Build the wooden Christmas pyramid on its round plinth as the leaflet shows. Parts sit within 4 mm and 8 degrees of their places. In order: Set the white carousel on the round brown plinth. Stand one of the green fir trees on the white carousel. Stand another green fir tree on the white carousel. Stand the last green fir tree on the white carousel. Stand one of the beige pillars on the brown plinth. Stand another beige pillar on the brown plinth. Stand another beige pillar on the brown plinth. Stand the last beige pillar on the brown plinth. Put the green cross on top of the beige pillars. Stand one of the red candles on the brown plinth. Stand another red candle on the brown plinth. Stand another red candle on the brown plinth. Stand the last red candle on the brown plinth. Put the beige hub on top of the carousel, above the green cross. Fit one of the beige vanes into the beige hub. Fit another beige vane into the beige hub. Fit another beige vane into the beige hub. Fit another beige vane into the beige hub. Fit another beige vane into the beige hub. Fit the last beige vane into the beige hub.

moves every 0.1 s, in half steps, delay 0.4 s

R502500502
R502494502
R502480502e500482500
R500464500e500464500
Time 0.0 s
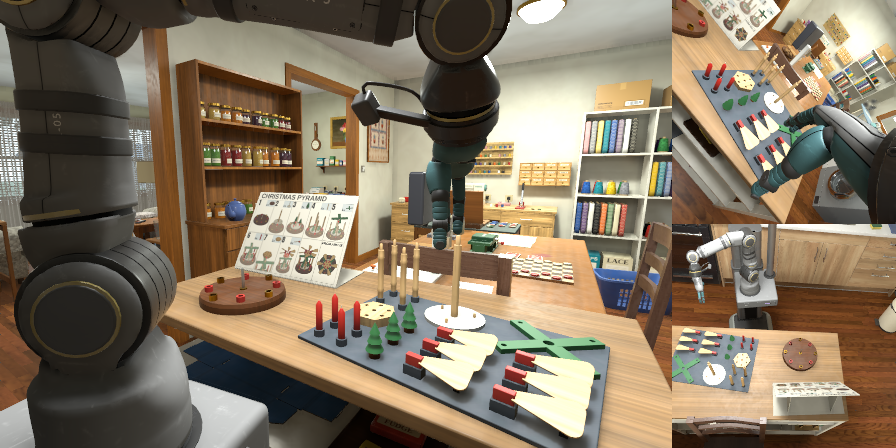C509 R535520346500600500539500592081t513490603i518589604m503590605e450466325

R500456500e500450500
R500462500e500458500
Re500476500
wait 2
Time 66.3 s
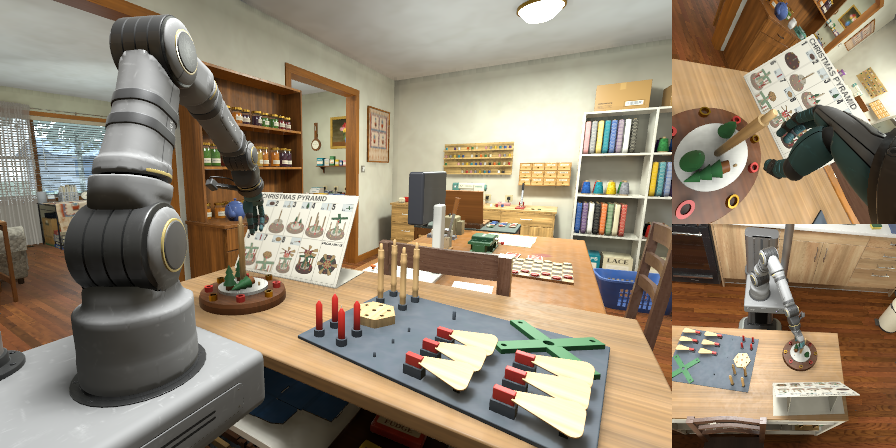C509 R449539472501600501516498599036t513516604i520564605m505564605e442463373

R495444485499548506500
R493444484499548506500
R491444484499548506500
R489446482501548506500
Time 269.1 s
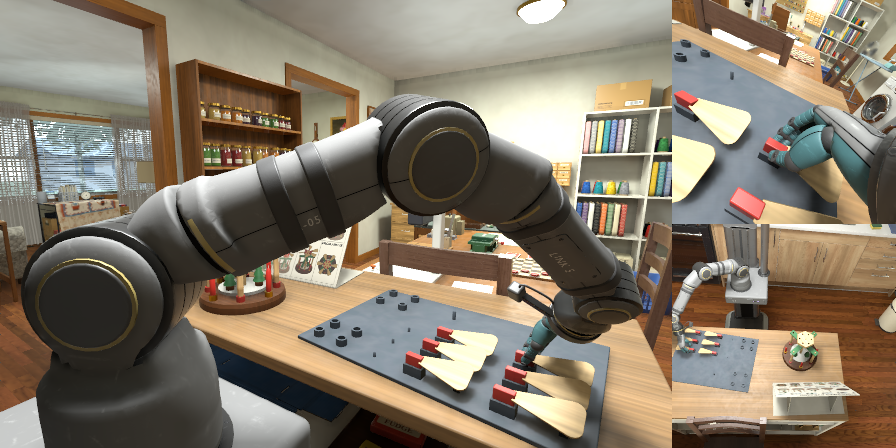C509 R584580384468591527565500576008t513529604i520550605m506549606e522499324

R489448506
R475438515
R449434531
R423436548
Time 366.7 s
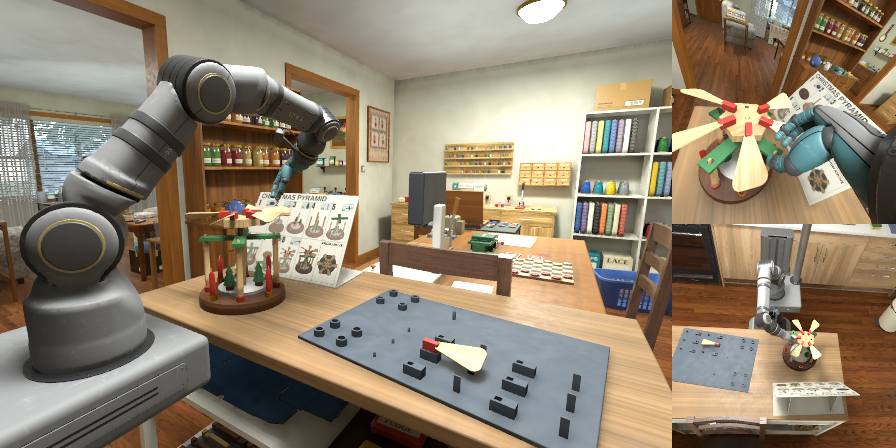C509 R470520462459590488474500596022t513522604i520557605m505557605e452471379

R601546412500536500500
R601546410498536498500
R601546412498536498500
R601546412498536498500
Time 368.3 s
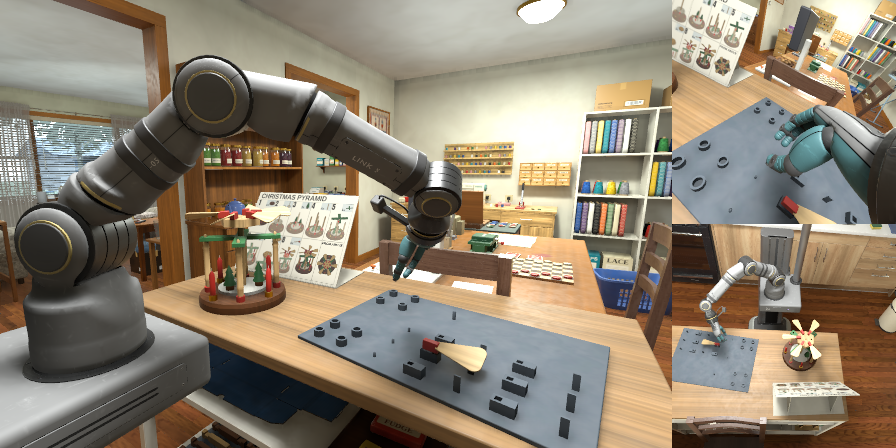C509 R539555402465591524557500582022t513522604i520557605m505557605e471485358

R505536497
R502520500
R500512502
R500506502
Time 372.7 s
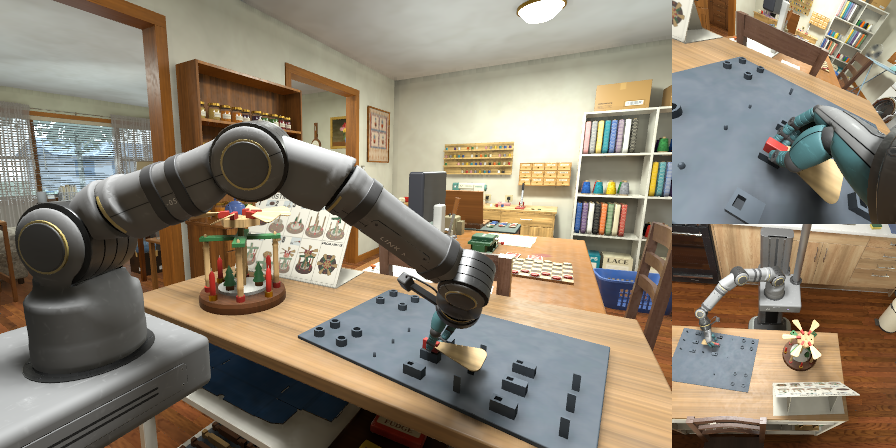C509 R547580395468591527565500576008t513529604i520550606m506549606e480499355

R498468502
R490444508500502500500
R480430518500506500500i499497499
R460418537500514500500
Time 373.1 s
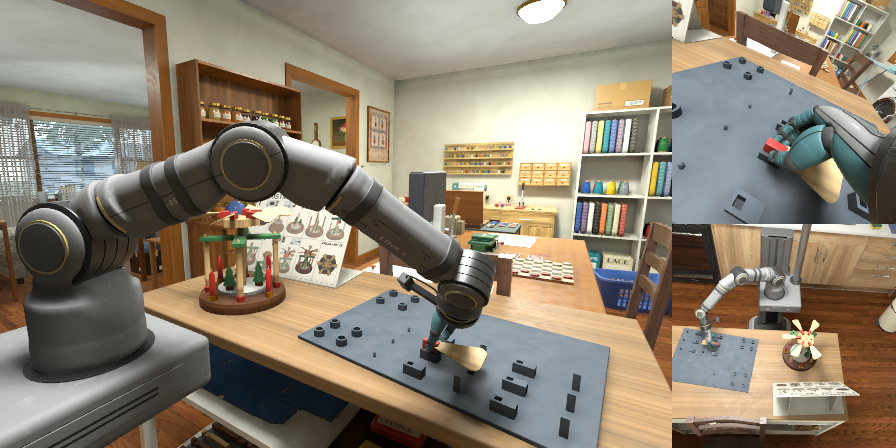C509 R547579395468591527565500576008t513528604i520549605m506549606e479499355

R440414555500524500500
R426418567500536500500
R419424570500542502500
R419432570500546502500
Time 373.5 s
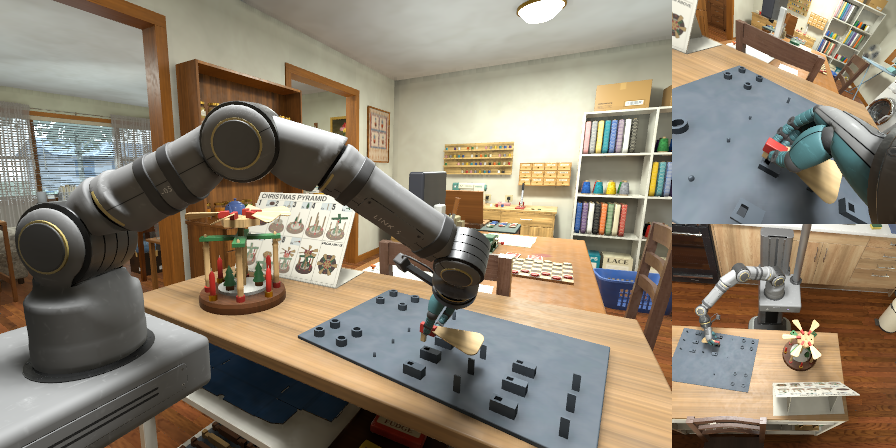C509 R543567398470591528568500573008t513528604i520549605m506548606e475490356

R419436572502548502500
R419438570500548502500
R419438570500548502500
R424442564500544502500
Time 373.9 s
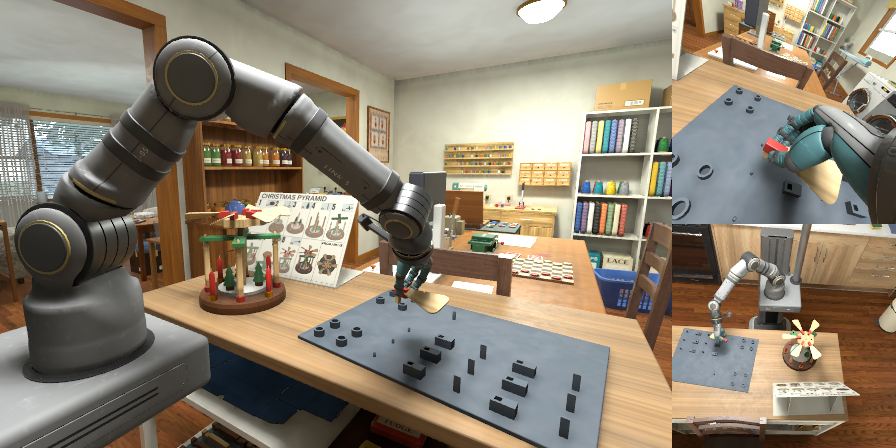C509 R532556409476591534582500557008t513528604i520549605m506548606e459472360

R431448560500540500500t501508498m499494497
R440452553500536500500
R447456551502532500500
R452458548502530500500
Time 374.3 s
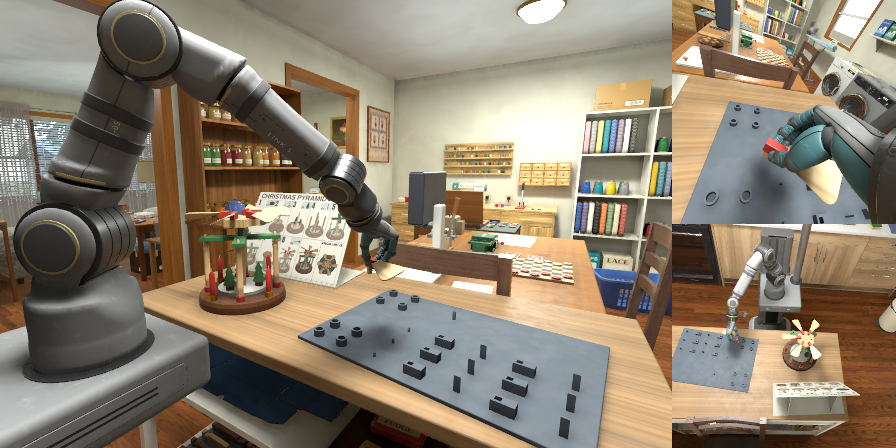C509 R519545421486591539595501532008t513528604i520549605m506548606e440463365

R452462546502530502500
R445456550500534502500
R435448559500542500500
R430440566500548498500
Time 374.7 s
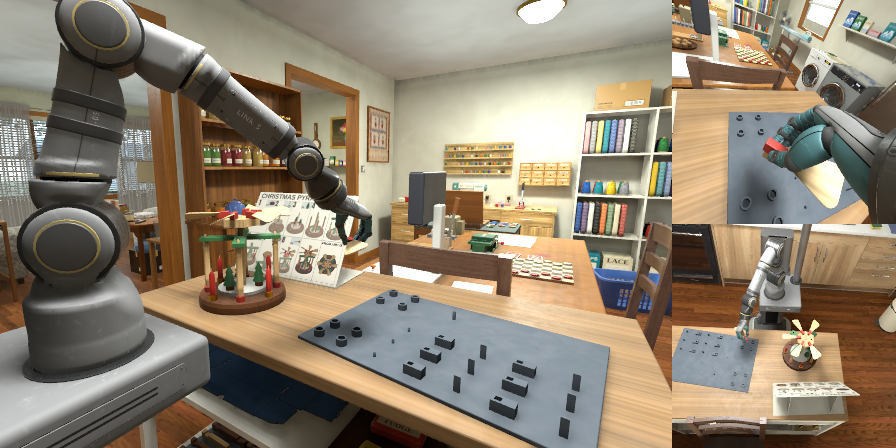C509 R509538430494591541599501513008t513528604i520549605m505548605e428460366

R427434569500550498500
R424436573502550498500
R420436574502550500500
R418436573502550500500
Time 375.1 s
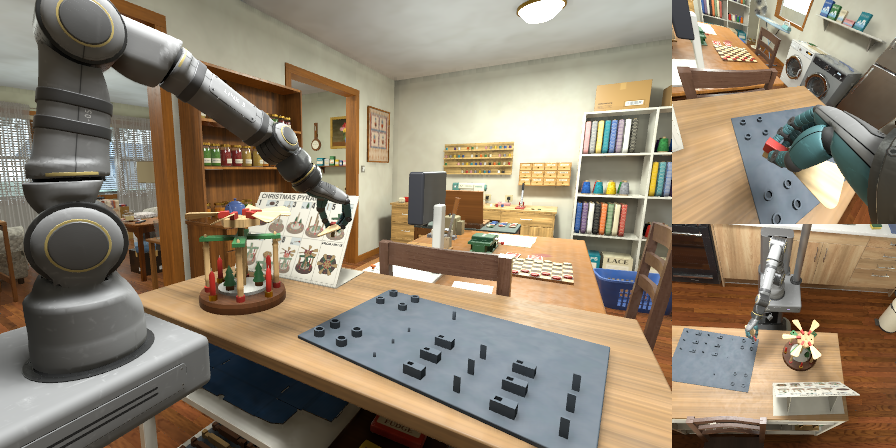C509 R499530439502591542600501491008t513528604i520549605m505548605e423459365

R418436573500548500500
R420436574500540500500
R423440570500532500500
R438450557500520502500
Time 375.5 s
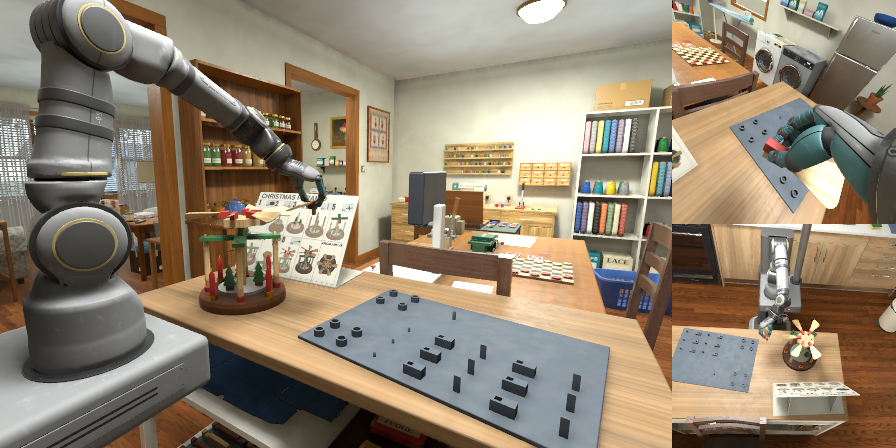C509 R486518452515590540593501463008t513528604i520549605m505548605e424460370

R455464540
R475480522500504500500
R490490510500502500500
hold
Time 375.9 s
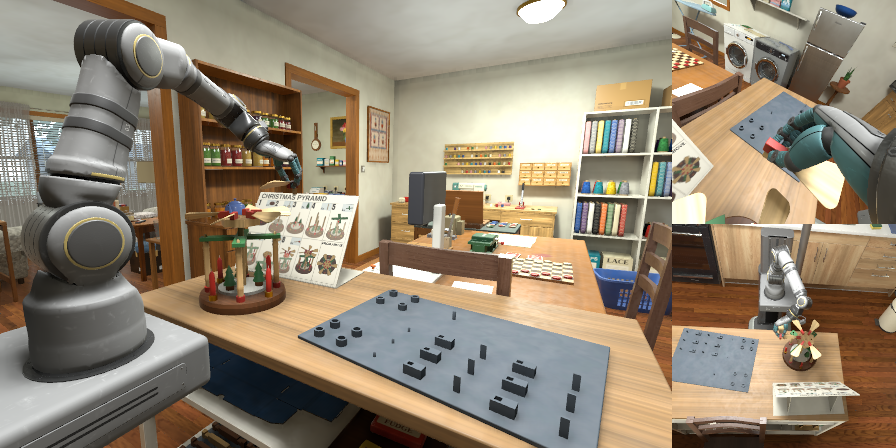C509 R473508464523590536583501445008t513528604i520549605m505548605e429463382

hold
Rt499508498i500498500
hold
hold
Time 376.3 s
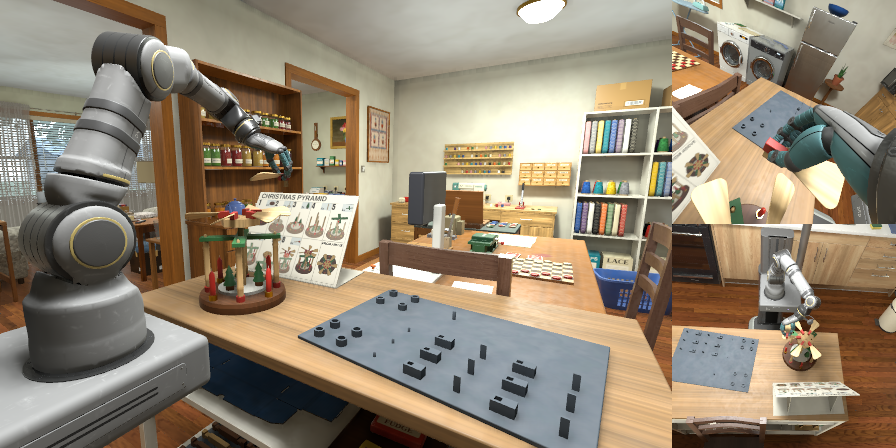C509 R469505467523591535582501443008t513528604i520549605m505548605e429465385

R502500498
R504500499
hold
R504500499
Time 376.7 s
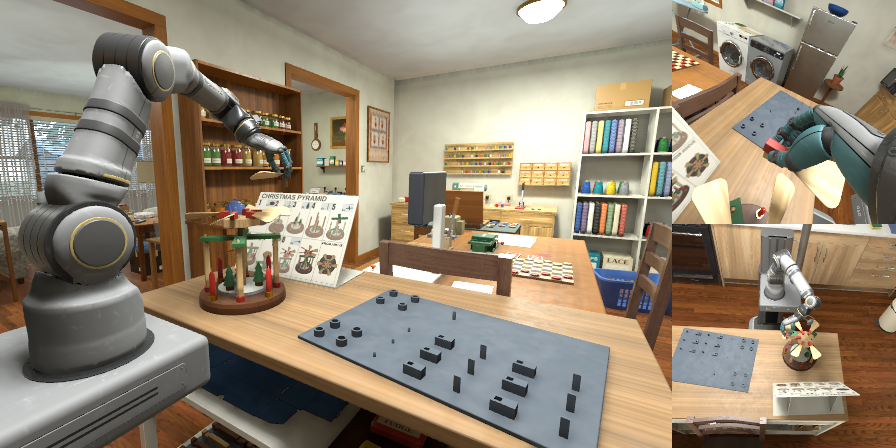C509 R469505467523591535582501443008t513528605i520549605m505548605e429465385

hold
hold
B500502500
B498509500
B495521500
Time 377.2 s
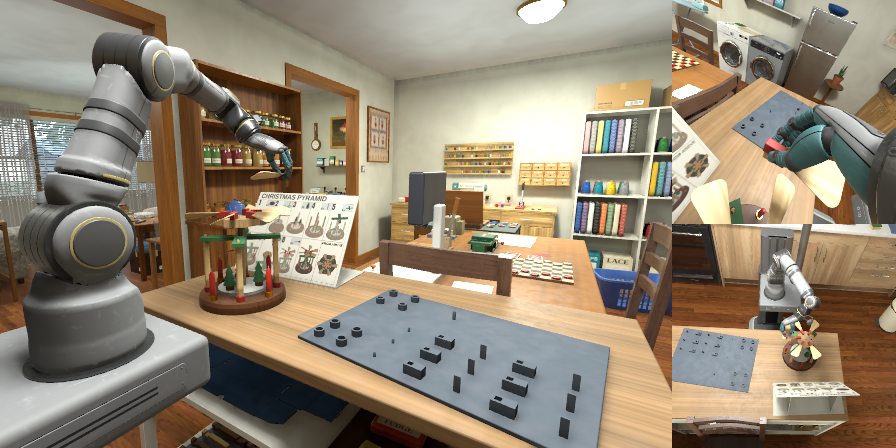C509 R470506467523591535582501443008t513528605i520549605m505548605e429464385

B492534500
B490546500
B488555500
B486562500
B485566500
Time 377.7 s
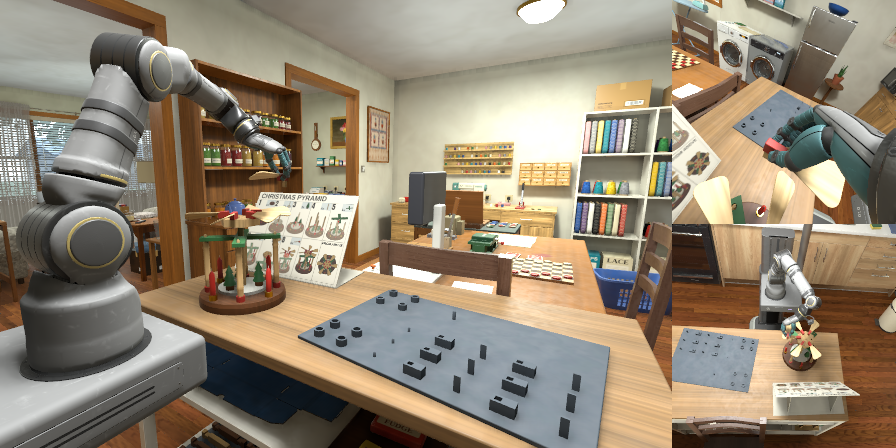C509 R466506468523591535582501443008t513528605i520549605m505548605e422464387

B485568499
B486566499
B487562500
B488555500
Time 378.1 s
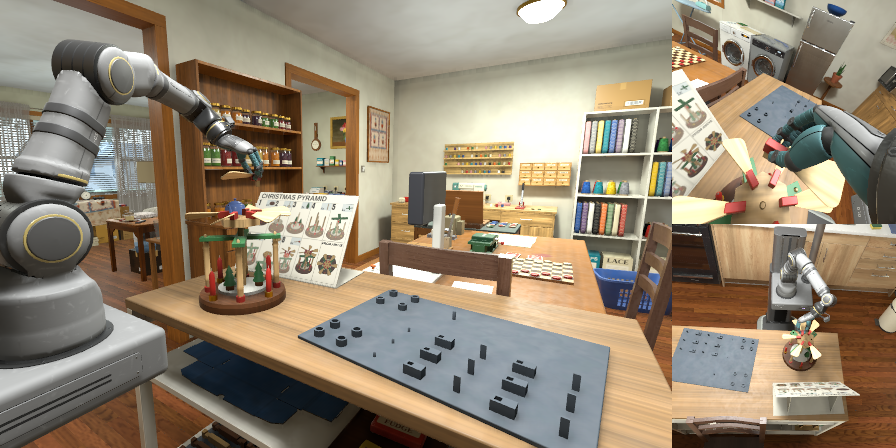C509 R443506476523591535582501443008t513528605i520549605m505548605e399464395

B490546500
B492534500
B495522500
hold
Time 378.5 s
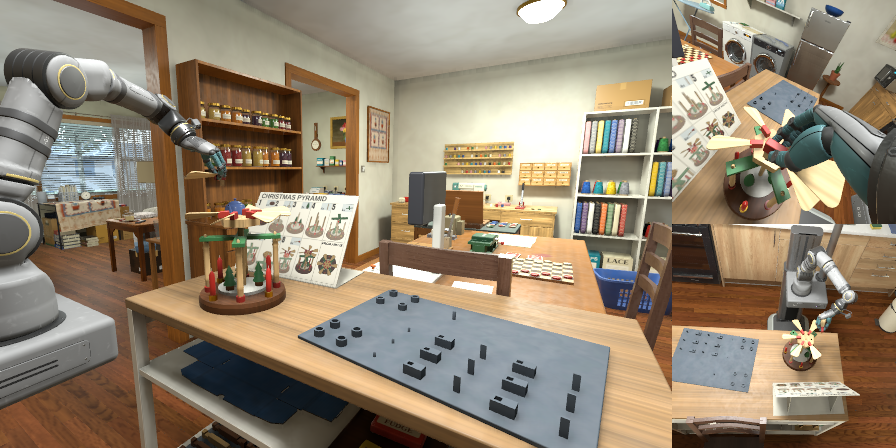C509 R418506485523591535582501443008t513528605i520549605m505548605e375464404

B500505496
B500507491
B500515484
B499521477
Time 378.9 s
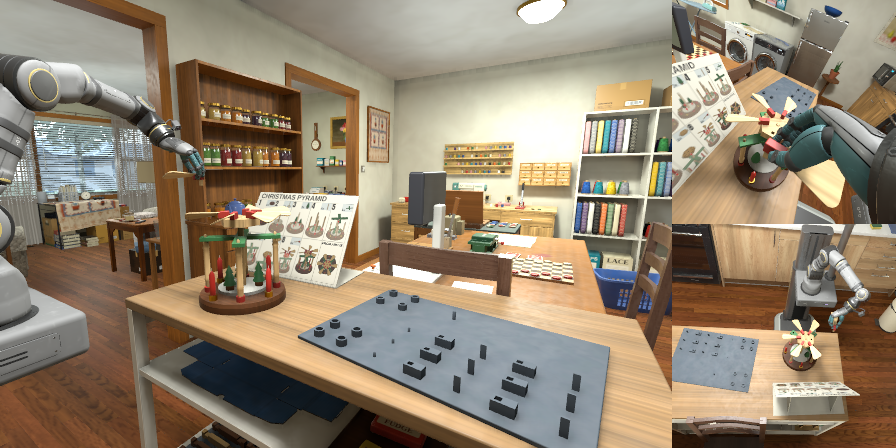C509 R405505489524591535582501443008t513528605i520549605m505548605e365464407

B499528471
B500533464
B500539459
B500544452
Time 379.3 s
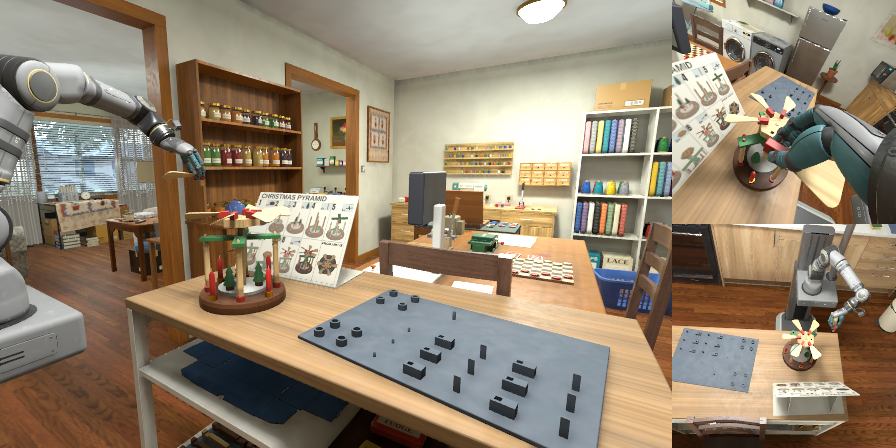C509 R406506489524591535580501440008t513528605i520549605m505548605e362464409

B500550447
B501554442
B501559437
B502562432
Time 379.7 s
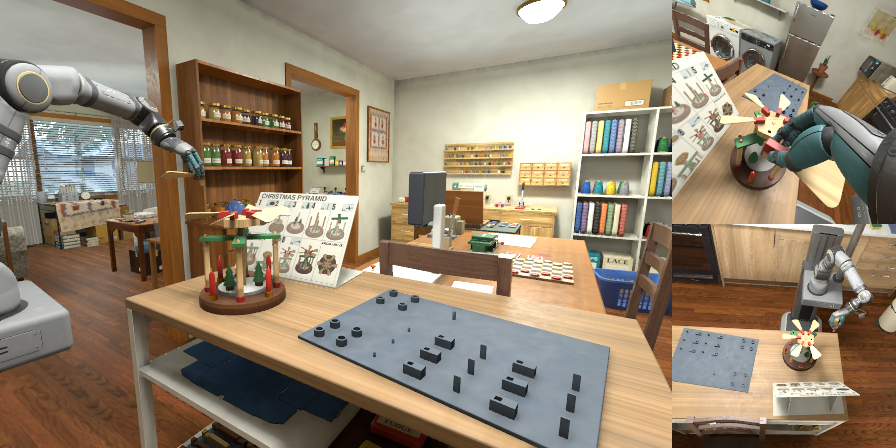C509 R406506489528591532574501432008t513528605i520549605m505548605e354464415

B502566428
B502570425
B502573422
Ri499497499 B503575419
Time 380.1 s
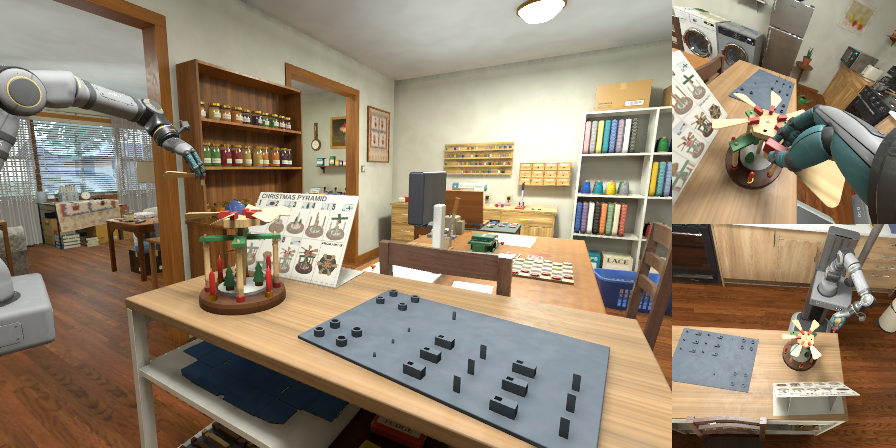C509 R407506490533591527561501421008t513528605i520549605m505548605e342464426

B503577417
B503579416
B503580415
B504580414
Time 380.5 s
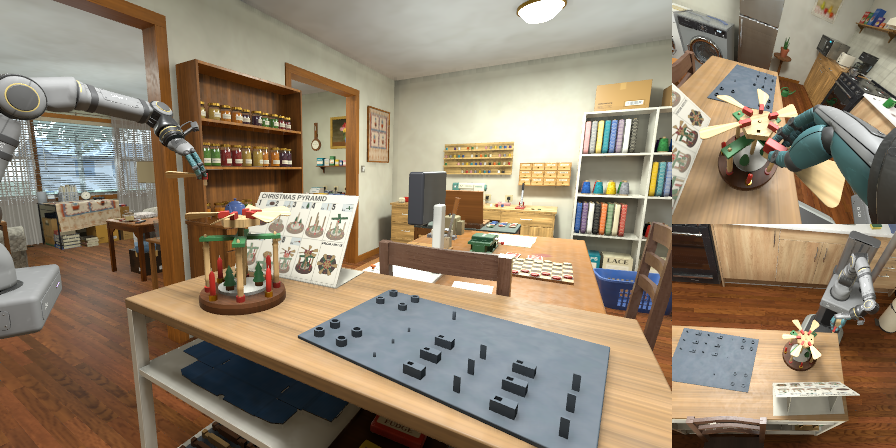C509 R408505491538591519543501410008t513528605i520549605m505548605e331464443

B504580413
B503580414
B503579415
B503577417
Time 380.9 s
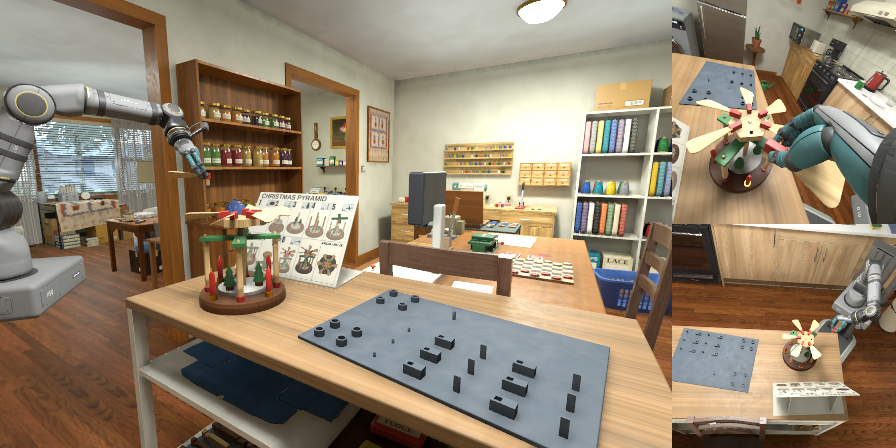C509 R409505493541591510521501402008t513528605i520549605m505548605e323464463

B503575418
B503573421
B502570424
B502567428
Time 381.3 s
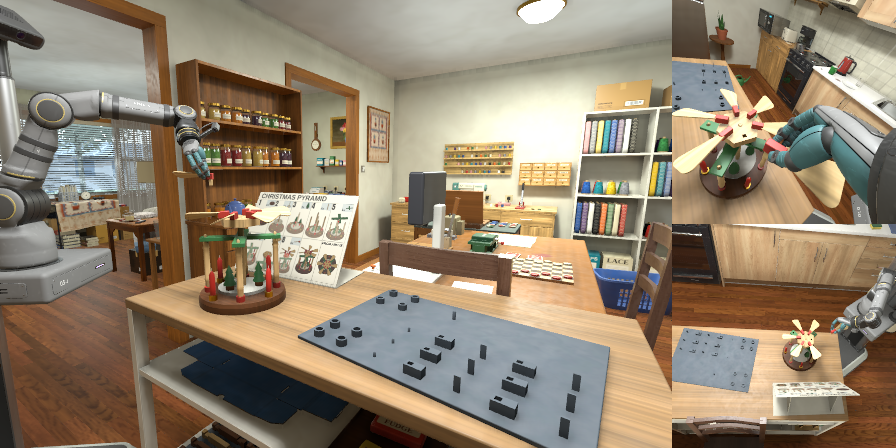C509 R411505493542591500497501400008t513528605i520549605m505548605e321464485

B501563432
B501560436
B501555441
B501550446
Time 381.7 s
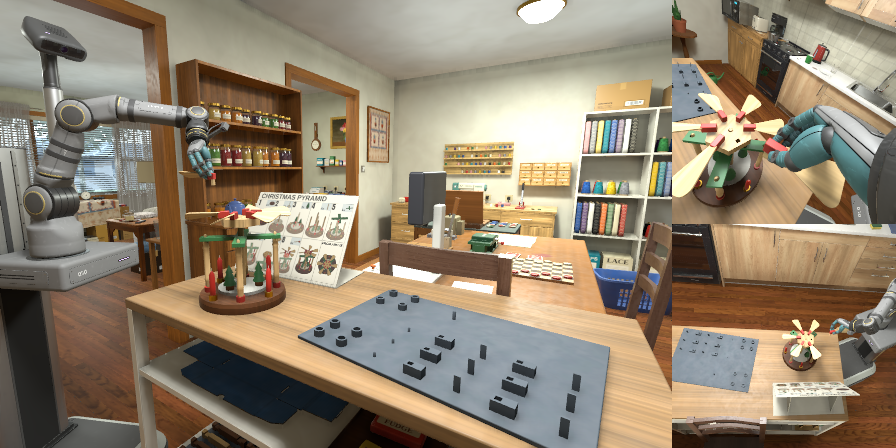C509 R413506493541591490475501403008t513528605i520549605m505548605e323464505

B501545451
B500540457
B500534463
B500528469
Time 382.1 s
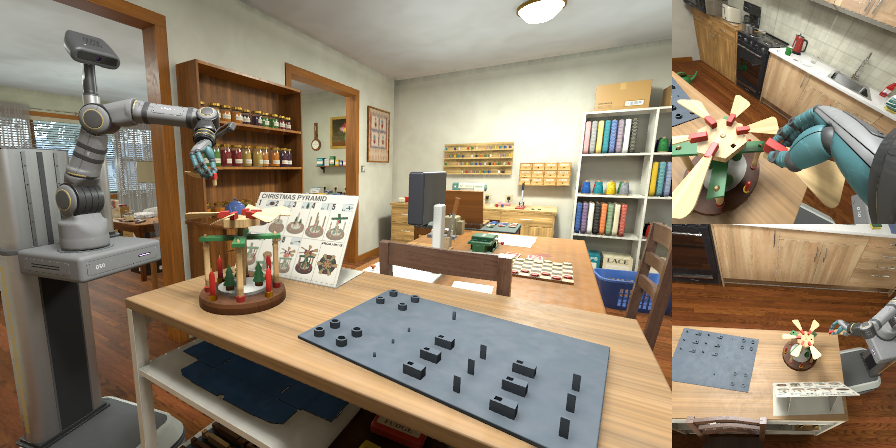C509 R414506493539591483457501410008t513528605i520549605m505548605e327464520

B500522476
B499517483
B499510489
hold
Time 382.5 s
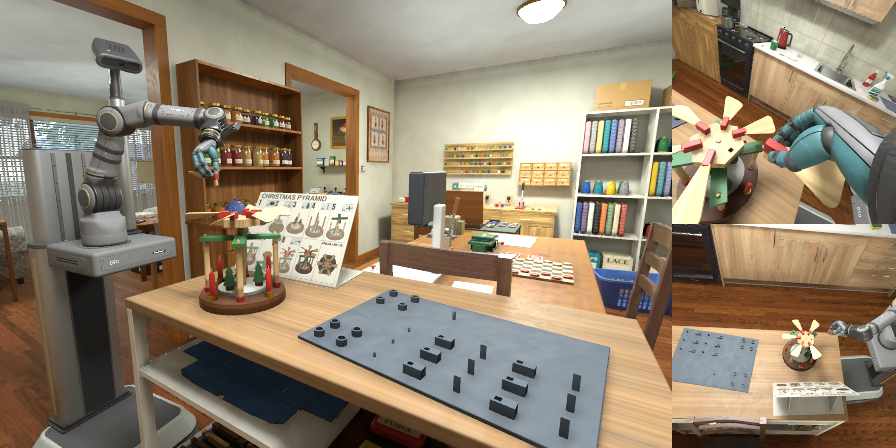C509 R415506493537591479448501414008t513528605i520549605m505548605e331464529

hold
hold
hold
R502500498
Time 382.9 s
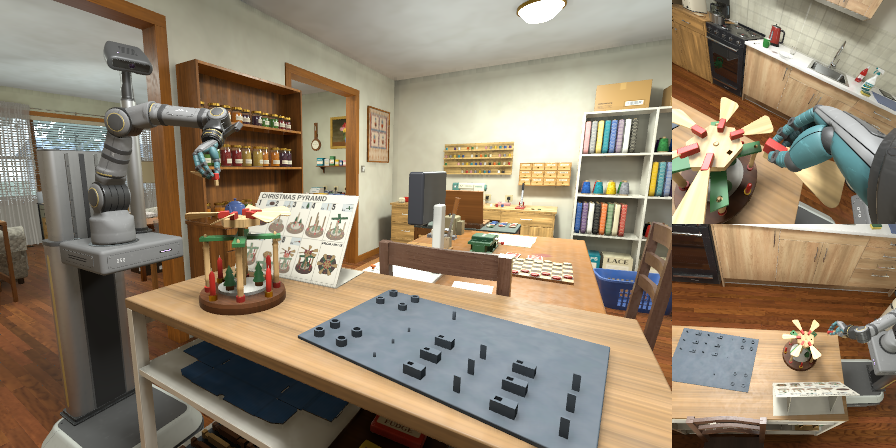C509 R415506493536591477444501417008t513528605i520549605m505548605e333464532

R508508491
R518520481
R535540468496498499500
R549556459494496501500
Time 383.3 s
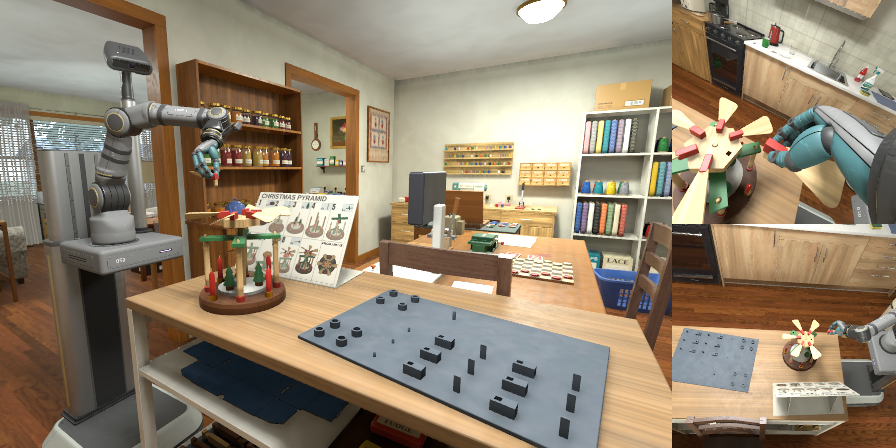C509 R415506493536591477445501417008t513528605i520549605m505548605e333465532

R556566452492494500500
R556564454494494501500
R545552460494494499500
R532536472
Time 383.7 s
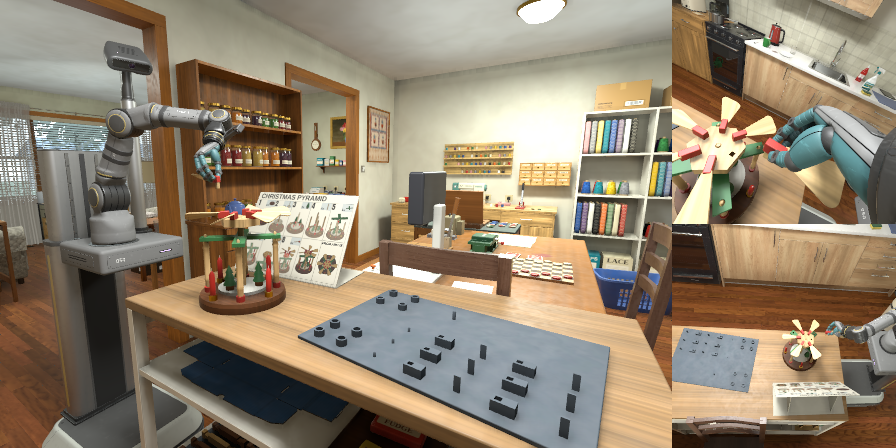C509 R419510489536590477445500417008t513528605i520549605m505548605e338467529

R518522483
R507514493
R500510498
R498508500
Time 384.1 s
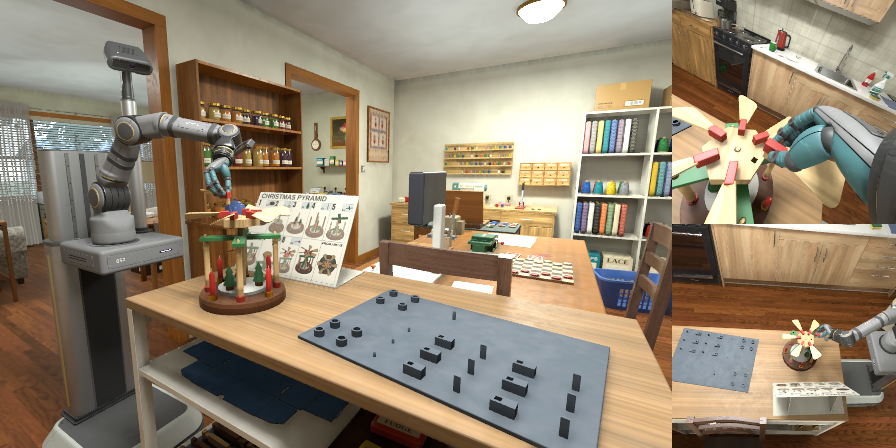C509 R428520482536590474448497415008t513528605i520549605m505548605e345473526

hold
hold
hold
hold
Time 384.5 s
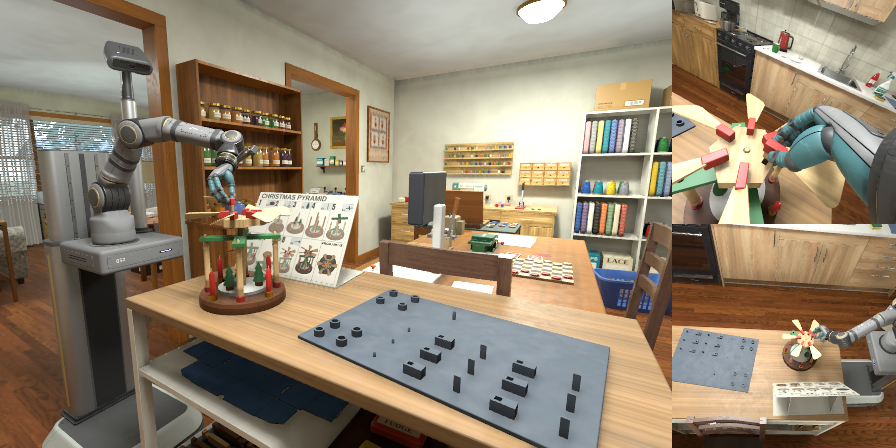C509 R429523481537589474448497415008t513528605i520549605m505548605e346474525

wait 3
R500500500
R500504500502502502500
R502508502
R500512500502502502500
R500512500
R498512498
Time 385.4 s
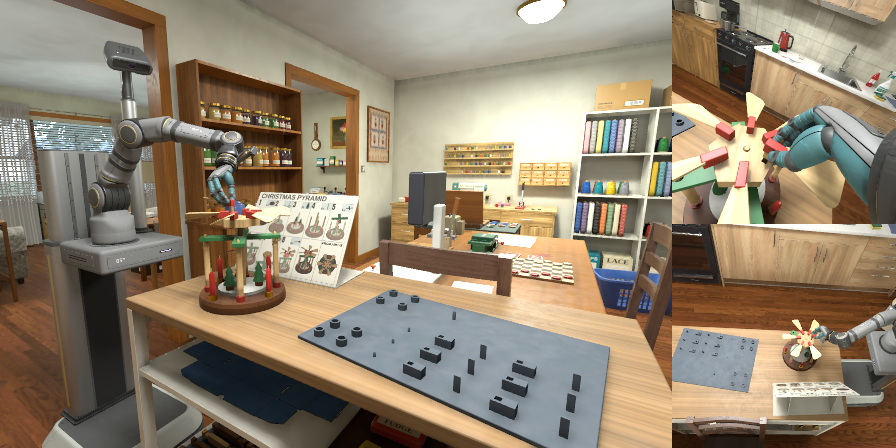C509 R429524481536590474448497415008t513528605i520549605m505548605e346474525

R500512500
R500514500
R500514500
R498514498
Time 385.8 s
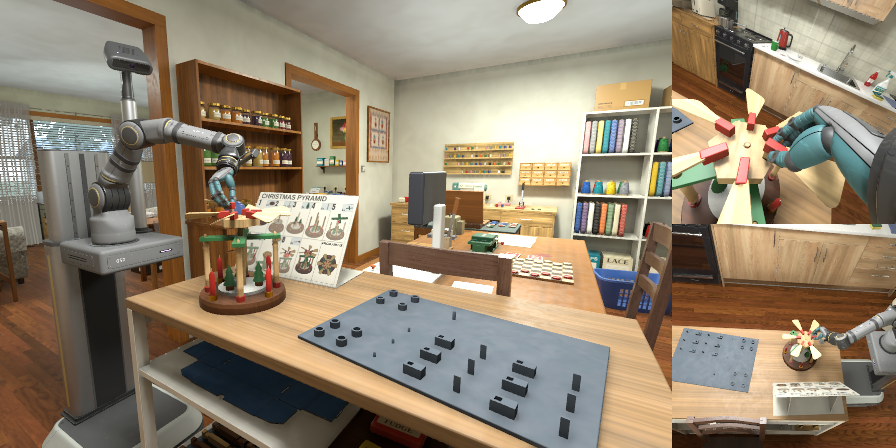C509 R429525481535590474447497415008t513528605i520549605m505548605e347474525

R498514498
R498514498
R500510498
hold
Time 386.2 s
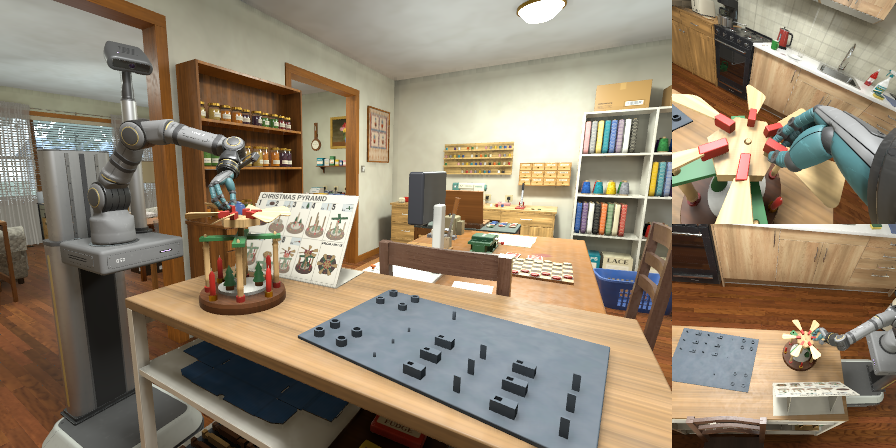C509 R429528481535590474447496415008t513528605i520549605m505548605e348475525

hold
hold
hold
R496498497502498500500
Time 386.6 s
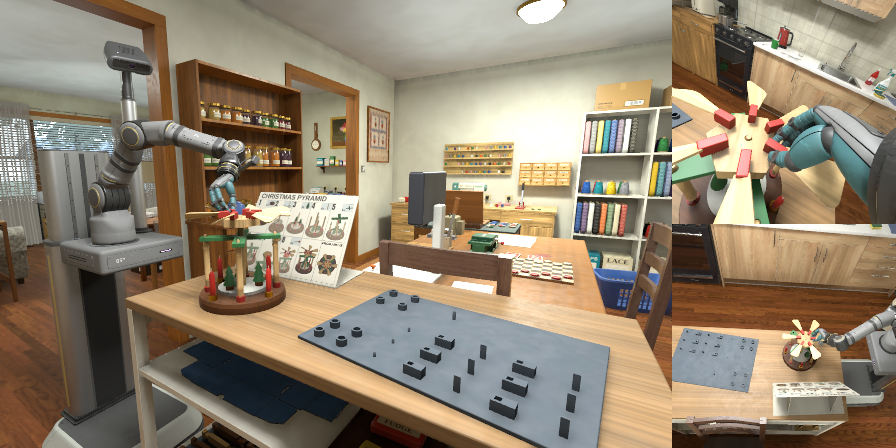C509 R430530481535590474447497415008t513528605i520549605m505548605e348475525

R497498495502496500500
R497498495500494500500
hold
hold
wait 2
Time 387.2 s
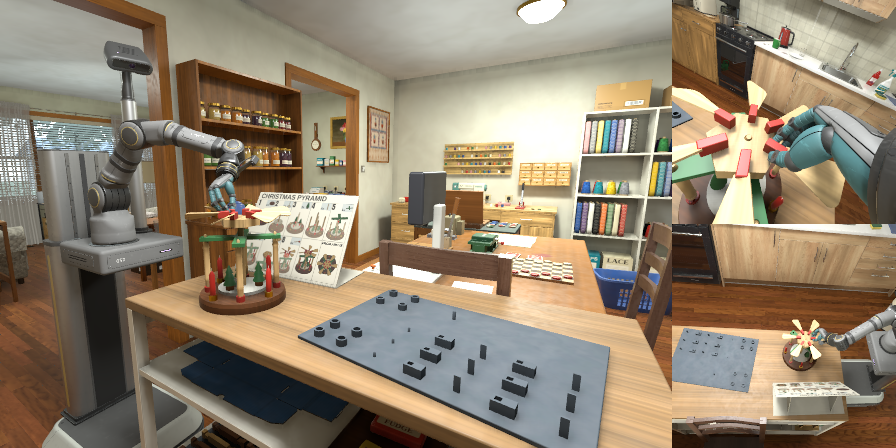C509 R429530481536590476449497414008t513528605i520549605m505548605e347475525

hold
Rt498508498m500495498
hold
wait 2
R498500498500498500500
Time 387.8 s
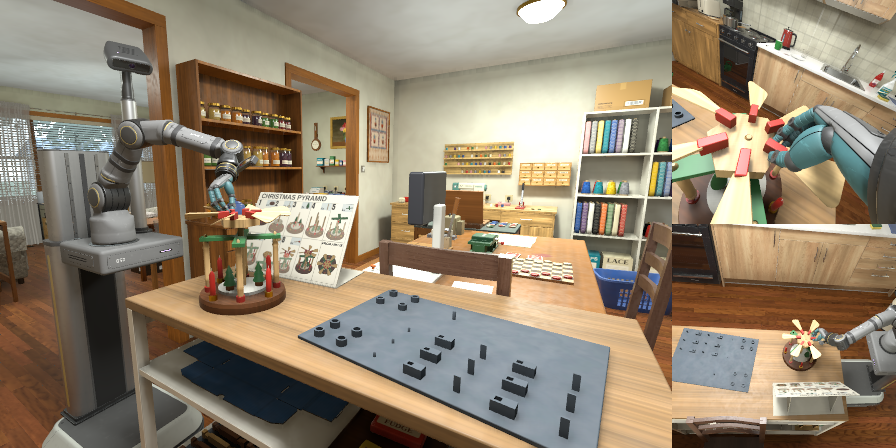C509 R429530481536590476450497414008t513528605i520549605m505548605e347474525

hold
R497500495500496500500
Rt500508497
hold
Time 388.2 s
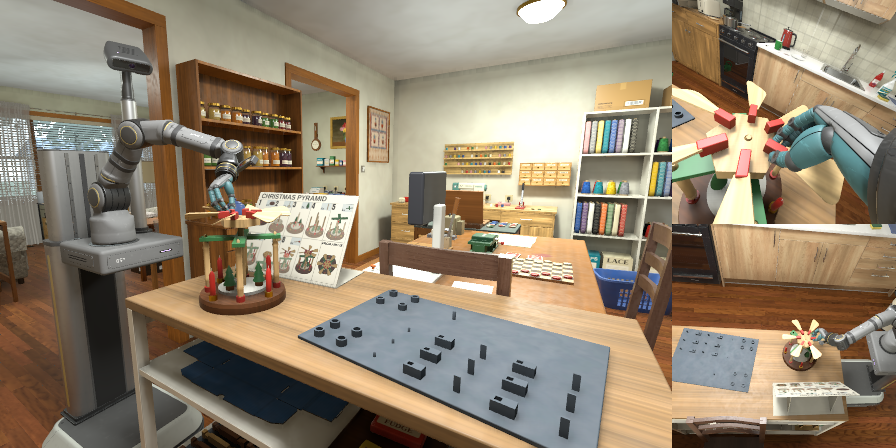C509 R429530481536590476450497414008t512528605i520549605m505548606e347474525

hold
hold
hold
hold
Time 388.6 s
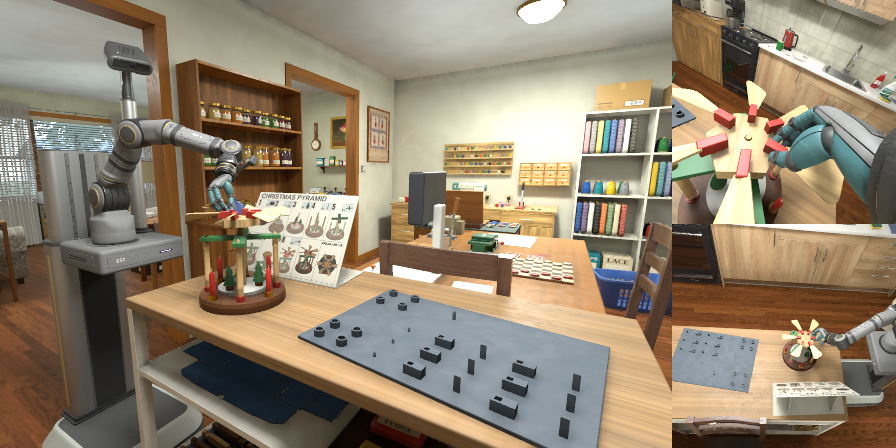C509 R429530480536590476451496413008t512528605i520549605m505548606e346474525

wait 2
R500498500500502500500
R502498502500504500500
R502498502500506500500
R502500502500506500500
hold
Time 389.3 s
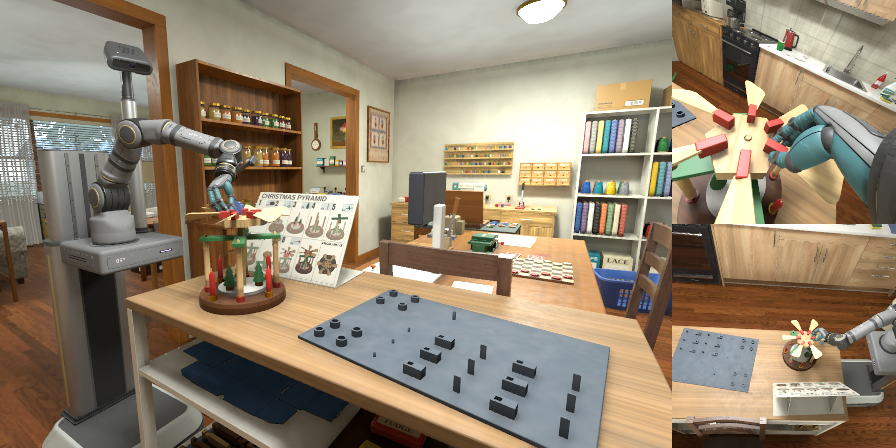C509 R429530480536590476451496413008t512528604i520549605m505548606e346474525

Rt501508498m500494497
hold
hold
hold
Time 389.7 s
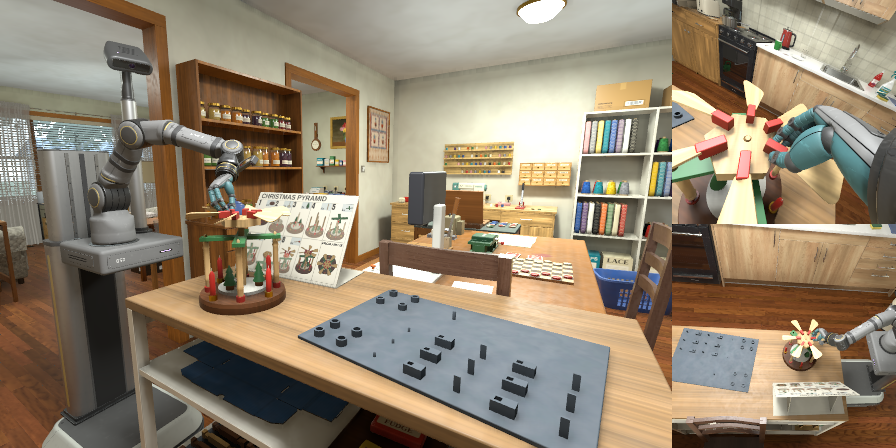C509 R429530481535590475449496414008t512528604i520549605m505548606e347475525

hold
hold
Rt500504499i500499500m499497499
Rt499500500i500499500m500499500
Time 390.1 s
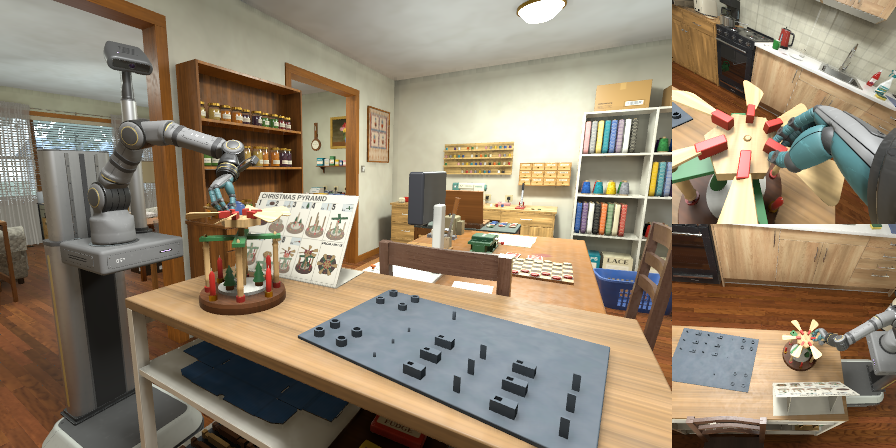C509 R429530481535590475448496415008t513528604i520549605m506548605e348475525

Rt500499500i500501500m500501500
Rt500498500i500502500m500502500
Rt500498500i500503500m500503500
Rt500497500i500503500m500503500
Rt500499500
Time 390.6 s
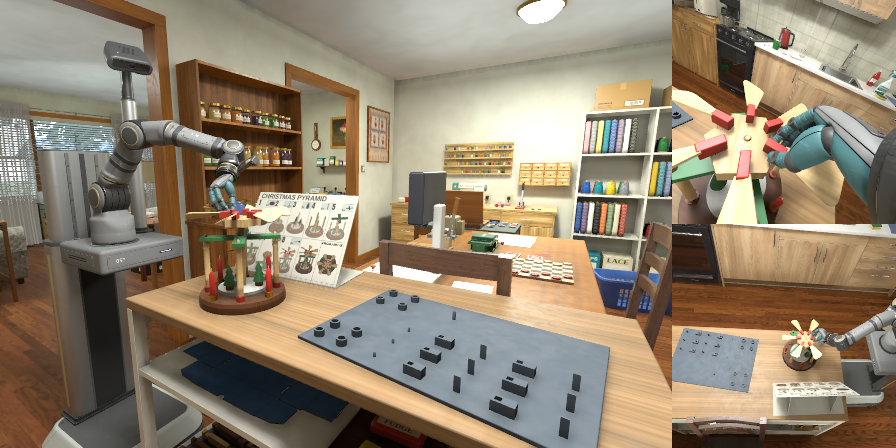C509 R429530481535590475448496414010t513526605i520549605m506548606e348475525

Ri500502500m500503500
hold
hold
Ri500501500
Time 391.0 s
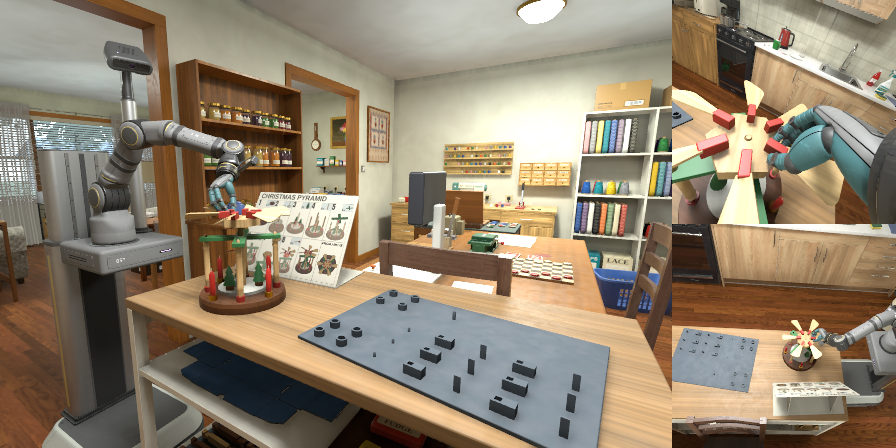C509 R429530481535590475448496414016t513524605i520552605m506552606e348475525

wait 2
Rt500506500i500495500m500494500
hold
Ri500494500m500494500
Rt500501500i500494500m500498499
Rt500505498i500498499m499497498
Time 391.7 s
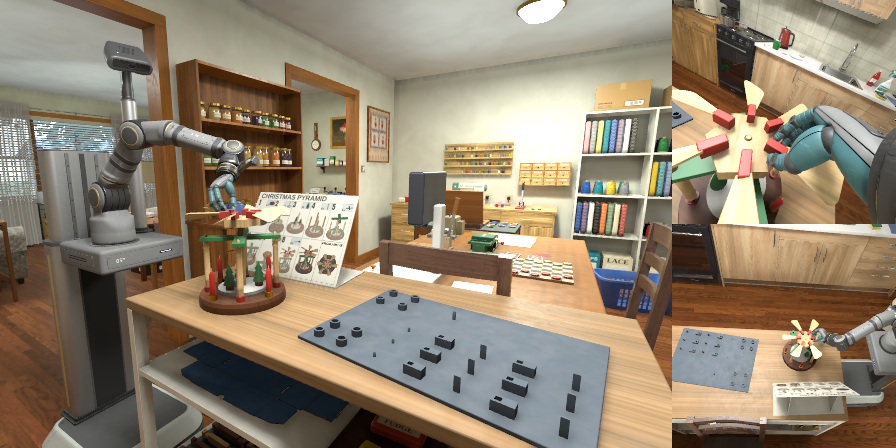C509 R429530481535590475448496414013t513526605i520552606m506551606e348475525

Rt501510497i499497498m499496497
hold
Rt501510497m500495498
R500498500502502500500i499496499
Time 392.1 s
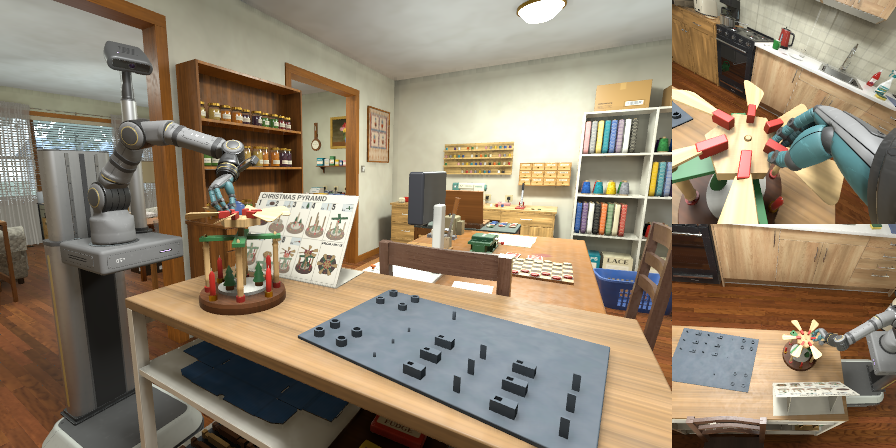C509 R429530481535590475448496414009t513527605i521548606m506549606e348475525

hold
hold
R500500500500502500500
hold
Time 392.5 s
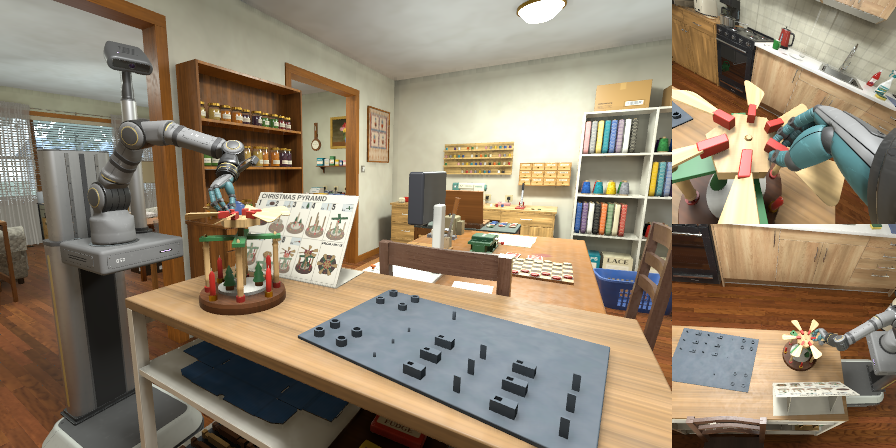C509 R429530481535590475448496415008t513529604i520550605m506549605e348475525

R500500500500504500500
hold
hold
hold
